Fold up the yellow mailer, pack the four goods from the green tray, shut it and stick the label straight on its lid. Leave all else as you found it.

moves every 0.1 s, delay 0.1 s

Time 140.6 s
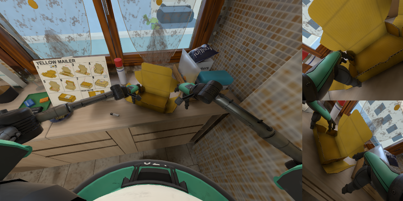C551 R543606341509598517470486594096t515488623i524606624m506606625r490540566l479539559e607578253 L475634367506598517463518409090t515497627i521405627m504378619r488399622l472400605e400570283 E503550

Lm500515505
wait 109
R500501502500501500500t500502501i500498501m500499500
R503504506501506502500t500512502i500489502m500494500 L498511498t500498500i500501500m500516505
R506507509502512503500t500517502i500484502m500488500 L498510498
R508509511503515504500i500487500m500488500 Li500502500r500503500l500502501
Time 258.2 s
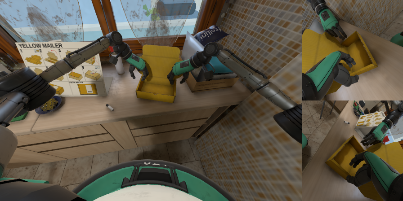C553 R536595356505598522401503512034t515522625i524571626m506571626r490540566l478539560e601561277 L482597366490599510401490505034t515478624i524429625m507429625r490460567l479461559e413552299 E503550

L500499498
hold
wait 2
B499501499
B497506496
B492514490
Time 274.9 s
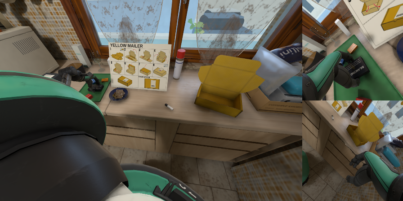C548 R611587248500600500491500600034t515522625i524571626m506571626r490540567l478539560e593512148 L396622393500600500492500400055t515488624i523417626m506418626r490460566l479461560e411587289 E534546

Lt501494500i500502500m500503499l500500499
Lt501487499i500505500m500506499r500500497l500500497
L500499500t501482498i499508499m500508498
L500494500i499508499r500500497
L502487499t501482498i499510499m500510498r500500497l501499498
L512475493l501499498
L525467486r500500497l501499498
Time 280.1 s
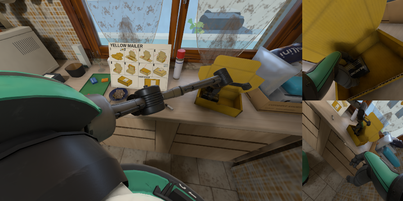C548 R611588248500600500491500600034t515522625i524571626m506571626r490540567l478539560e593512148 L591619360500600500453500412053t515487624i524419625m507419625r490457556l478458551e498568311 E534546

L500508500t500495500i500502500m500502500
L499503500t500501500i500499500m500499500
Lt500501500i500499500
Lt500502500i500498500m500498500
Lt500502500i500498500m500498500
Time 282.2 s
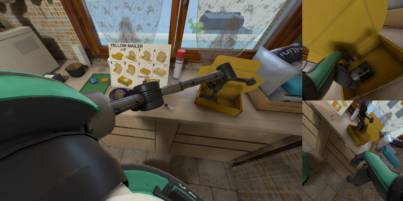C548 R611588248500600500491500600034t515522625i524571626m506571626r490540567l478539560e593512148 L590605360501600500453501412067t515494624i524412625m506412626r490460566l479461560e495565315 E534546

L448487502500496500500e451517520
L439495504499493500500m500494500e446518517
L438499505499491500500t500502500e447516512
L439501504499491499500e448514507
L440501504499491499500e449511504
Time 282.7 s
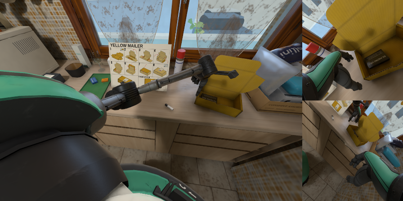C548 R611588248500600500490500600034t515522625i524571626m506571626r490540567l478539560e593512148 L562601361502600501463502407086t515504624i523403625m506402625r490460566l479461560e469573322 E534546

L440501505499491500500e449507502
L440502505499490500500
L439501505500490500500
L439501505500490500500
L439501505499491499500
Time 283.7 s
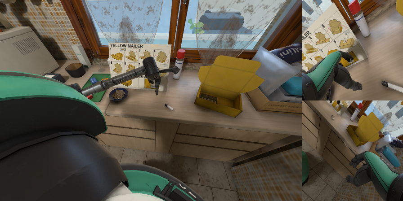C548 R611588248500600500491500600034t515522625i524571626m506571626r490540567l478539560e593512148 L501602368506600502496502400086t515504624i523403625m506402625r490460566l479461560e417567316 E534546

L440501507499491499500
L441501507499491499500
L445501506500491499500
Re500500501 L447501506500492499500e484400489
L446500506500491499500e496411485
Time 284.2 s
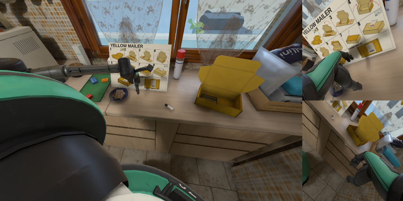C548 R611588248500600500490500600034t515522625i524571626m506571626r490540567l478539560e593512148 L473603371507600503510502401086t515504624i523403625m506402625r490460566l479461560e398530309 E534546

L440499509500490499500e500432479
L439501507499490500500e502449479
L439501508500490499500e502463480
L440500508500490499500
L440500510500491499500
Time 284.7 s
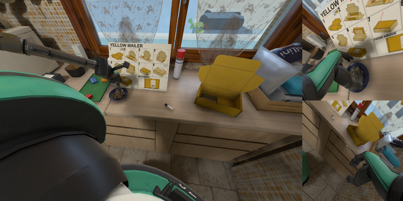C548 R611587248500600500491500600034t515522625i524571626m506571626r490540567l478539560e593511148 L443602376509599505528502404086t515504624i523403625m506402625r490460566l479461560e398504299 E534546

L442502512500491499500
L443502515500491500500
L444502518500490500500
L444502521500490499500
L445503523500490499500e504503510
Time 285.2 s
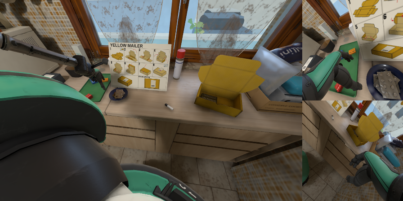C548 R611587248500600500491500600034t515522625i524571626m506571626r490540567l478539560e593512148 L414603384510599506543501410086t515504624i523403625m506402625r490460566l479461560e399501297 E534546

L447502526500491499500
L449502529500491499500
L451503533501491499500
L454504538501490500500
L463506541500492500500
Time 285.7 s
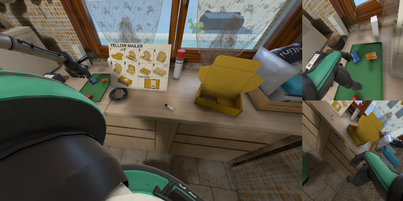C548 R611588248500600500491500600034t515522625i524571626m506571626r490540567l478539560e593512148 L388605400511599508557500418086t515504624i523402625m506402625r490460566l479461560e399511304 E534546

L479508541500495500500
L491509541501498500500
L496508532
L497506515
L500502505
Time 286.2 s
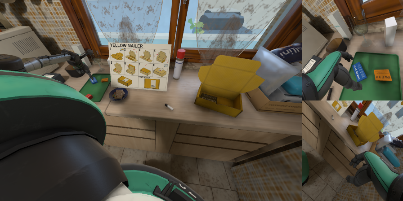C548 R611588248500600500491500600034t515522625i524571626m506571626r490540567l478539560e593512148 L382609416512599508561499420086t515504624i523402625m506402625r490460566l479461560e399540310 E534546

hold
hold
hold
hold
hold
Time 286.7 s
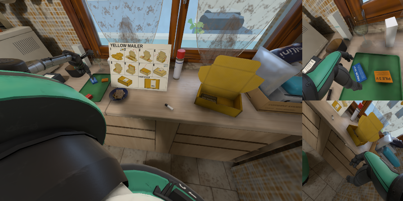C548 R611588248500600500491500600034t515522625i524571626m506571626r490540567l478539560e593512148 L382609416511599509561500420086t515504624i523402625m506402625r490460566l479461560e399540310 E534546

L501499501
hold
hold
hold
hold
Le500506500
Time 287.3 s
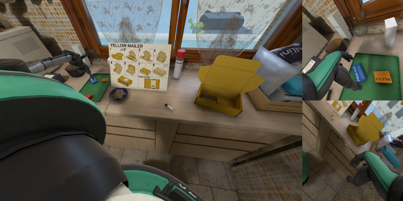C548 R611588248500600500491500600034t515522625i524571626m506571626r490540567l478539560e593512148 L382609417511599509561500420086t515504624i523402625m506402625r490460566l479461560e399541310 E534546

L501500500e499513497
L500500500e500519497
Le502524497
Le505527497
L499500499e507530498
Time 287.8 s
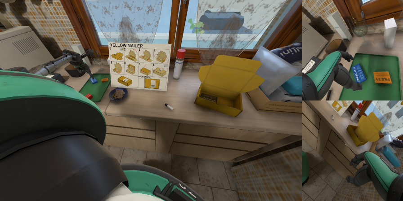C548 R611587248500600500491500600034t515522625i524571626m506571626r490540567l478539560e593512148 L383609417511599509561500420086t515504624i523402625m506402625r490460566l479461560e400550309 E534546

Le510530499
Le513529501
L500499501e517528503
Le521527505
L499500500e523524507
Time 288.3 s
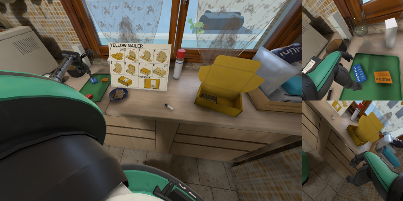C548 R611587248500600500491500600034t515522625i524571626m506571626r490540567l478539560e593511148 L382609417512599509561500420086t515504624i523402625m506402625r490460566l479461560e407565309 E534546

Le524520508
Le526518509
L500500500500499501500e525514510
Le516508506
L500499500
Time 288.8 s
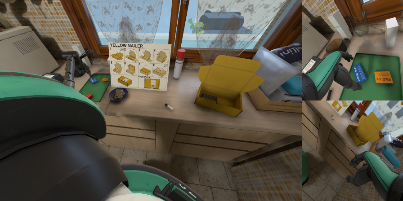C548 R611587248500600500491500600034t515522625i524571626m506571626r490540567l478539560e593512148 L382609417511599509561500421086t515504624i523402625m506402625r490460566l479461560e418573313 E534546

hold
hold
L502516502500501500500
L505532504
L505535503
L502522502
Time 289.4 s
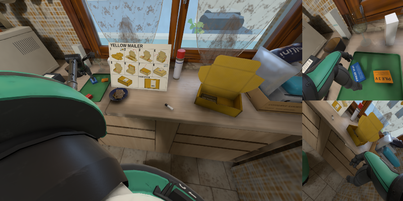C548 R611587248500600500491500600034t515522625i524571626m506571626r490540567l478539560e593512148 L384617417511599508560500420086t515504624i523402625m506402625r490460566l479461560e420574314 E534546

L500510501
L500503500
hold
Lt500497500i500503500m500503500
Lt500491500i500508500m500509500
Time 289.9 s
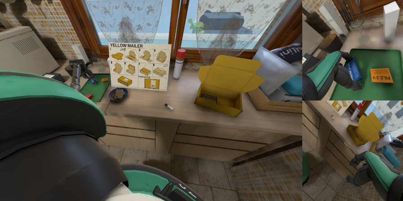C548 R611587248500600500491500600034t515522625i524571626m506571626r490540567l478539560e593512148 L384621418511599508560500420086t515504624i523403625m506402625r490460566l479461560e421574314 E534546

Lt500496500i500501500m500501500
Lt500494500i500503500m500503500r500500499l500500499
Lt500499500i500502500m500502500r500499500l501500500
Lt500495500i500504500m500505500
Lt500499500i500505500m500505500r500500501
Lt500498500i500501500m500501500
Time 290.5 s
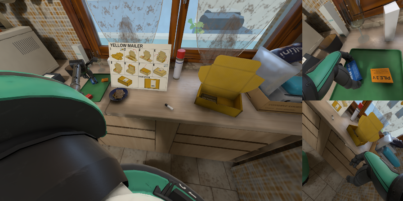C548 R611587248500600500491500600034t515522625i524571626m506571626r490540567l478539560e593512148 L384621418511599508560500420072t515497624i523410625m506410625r490460566l479461560e421574314 E534546

Lt500491500i500503500m500503500r500500499l500500499
Lt501483500i500506500m500506499r500500497l500500497
L500498500t501480500i500508501m500508500
L500494500t501482500r500500497
L500487498t501481499i500510500m500510499r500500497l501499497
L500474487i499511500m500511499
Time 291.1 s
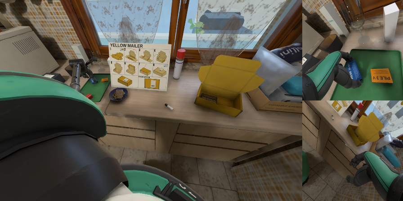C548 R611587248500600500491500600034t515522625i524571626m506571626r490540567l478539560e593512148 L384619417511599508560500420070t515494625i524409626m506409626r490460562l479461556e420574313 E534546

L502465475500501500500r500500497
L509467462500503500500r500500497l500500498
L518476455499506500500
L529486455499510500500r500499497l500500498
L538491460499514499500
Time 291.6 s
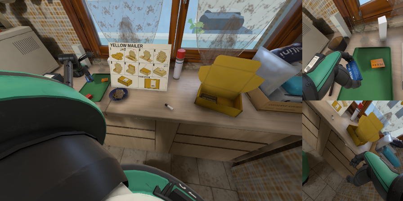C548 R611587248500600500491500600034t515522625i524571626m506571626r490540567l478539560e593512149 L390605400511599509554501416070t515495625i523410625m506410625r490460558l479460553e418587298 E534546

L546495466499516499500
L549496470499516499500r499499499l500499499
L551498472499516500500
L552498474499516500500
L554498478499516499500t500481499r500499499l500499499
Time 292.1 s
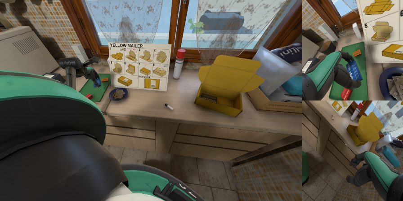C548 R611587248500600500491500600034t515522625i524571626m506571626r490540567l478539560e593512148 L414603384512599505530501405070t515495625i523410625m506410625r490459557l478459551e422596285 E534546

L555498481499517499500
L556499484499517499500
L557499486499516499500
L558499489499516499500
L558499492499516500500
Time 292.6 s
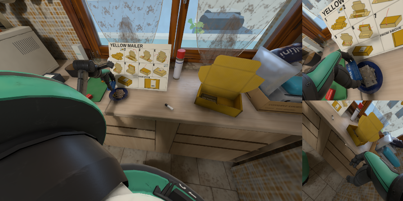C548 R611587248500600500491500600034t515522625i524571626m506571626r490540567l478539560e593512148 L442602376514599501503500400070t515495625i523410625m506410625r490458556l478458551e426599281 E534546

L558499493500516500500
L557498494500516499500
L557498493500516499500
L557498493500516499500
L557498493500516500500
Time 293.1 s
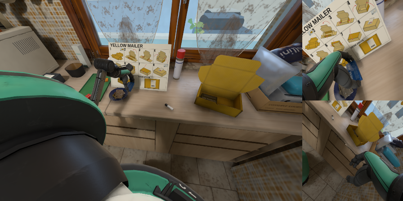C548 R611587248500600500491500600034t515522625i524571626m506571626r490540567l478539560e593512148 L471602372513599497475500403070t515495625i523410625m506410625r490458556l478458551e431600285 E534546

L557499494500516500500
L557499494500515499500
L557498493500515499500
L557498493500516499500
L557499494500516499500
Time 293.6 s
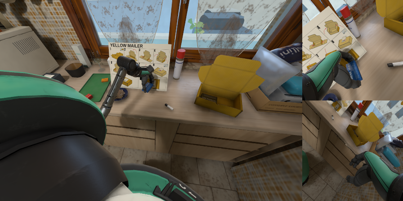C548 R611587248500600500491500600034t515522625i524571626m506571626r490540567l478539560e593512148 L500601368511599493450500414070t515495625i523410625m506410625r490458556l478458551e439598294 E534546

L558500495500516499500
L558500495500515500500
L558499495500515500500
L557500495500516499500
L557500496500516499500
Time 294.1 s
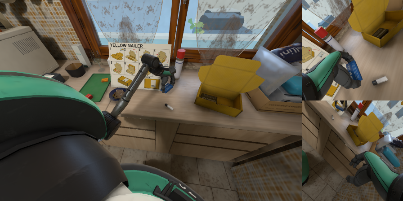C548 R611587248500600500491500600034t515522625i524571626m506571626r490540567l478539560e593511148 L529601365509599490428499431070t515495625i523410625m506410625r490458556l478458551e454595304 E534546

L558501496500515499500
L558500496500515499500
L559501495501516499500
L558500495501516499500e533476516
L559501495500515499500e528469521
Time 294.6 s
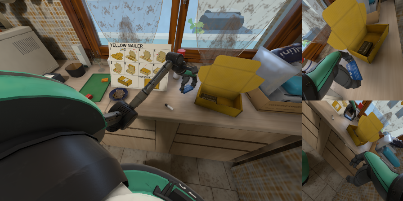C548 R611588248500600500491500600034t515522625i524571626m506571626r490540567l478539560e593511148 L559602362505599488411499454070t515495625i523410625m506410625r490458556l478458551e472586311 E534546

L558500496500515499500e529463521
L557501497500514499500e538463512
L557500497500509498500e546464501
L555500496
L536499496t502481499r500499500
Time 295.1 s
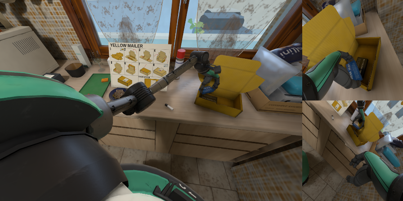C548 R611588248500600500491500600034t515522625i524571626m506571626r490540567l478539560e593512148 L587603360503599486404499471070t515495625i523410625m506410625r490458556l478458551e493567315 E534546

L515499498
hold
L499500501
hold
hold
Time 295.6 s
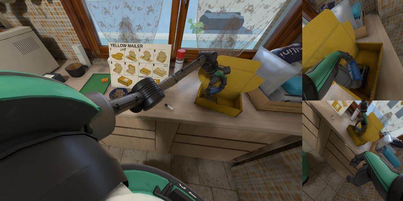C548 R611588248500600500491500600034t515522625i524571626m506571626r490540567l478539560e593512148 L591603359504599486404500471070t516495625i523410625m506410625r490457556l478458551e496564315 E534546

hold
L500499499
hold
hold
hold
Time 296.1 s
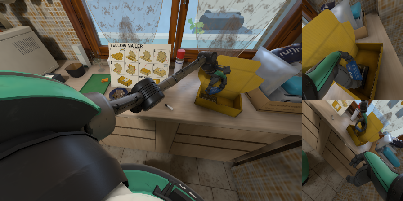C548 R611588248500600500491500600034t515522625i524571626m506571626r490540567l478539560e593512148 L591603359504599486404500471070t516495625i523410625m506410625r490457556l478458551e496565315 E534546

Lt500481499i500510500
hold
L500505500
L499516500
L499525500
L499528500
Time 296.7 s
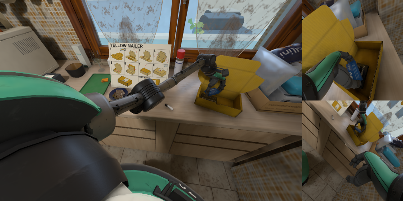C548 R611588248500600500491500600034t515522625i524571626m506571626r490540567l478539560e593512148 L590608359504599486404500471070t516495625i524410625m506410625r490457556l478458551e496566314 E534546

L500525500
L500520500
L500512500t500490500i500505500m500505500
Lt500501500i500500501m500501500
L500501500i500499500m500499500
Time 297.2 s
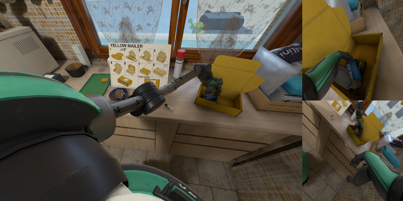C548 R611588248500600500491500600034t515522625i524571626m506571626r490540567l478539560e593512148 L590617359504599486404500471071t516496624i524410625m506410625r490457556l478458551e496567312 E534546

Lt500501500i500498500m500498500
Lt500501500i500498500m500498500
Lt500502500i500497500m500497500
Lt500504500i500497500m500496500
Lm500497500
Lm500499500r500500503l500501501
